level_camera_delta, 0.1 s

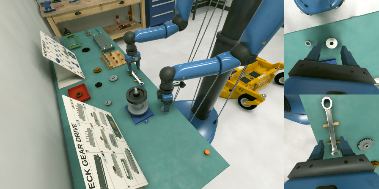R -96 596 772, 0 100 0, -86 0 -50, 50. L 86 630 472, 0 100 0, 11 0 -99, 62. Base. Camera 673, -5 75 66, 100 7 0

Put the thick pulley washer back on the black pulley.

R500500500 L500501500 B500500500
